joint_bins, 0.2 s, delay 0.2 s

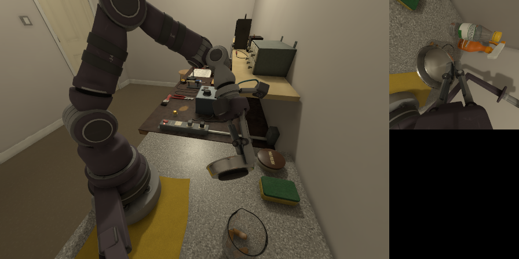R joints -14 27 -19 103 58 44 -54, 216 -175 203, -16 -71 -68, 18 -70 69, 3. Camera 46 -268 398, 42 66 -63, 84 -54 0

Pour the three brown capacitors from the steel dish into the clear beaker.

137 110 136 142 98 135 137 0
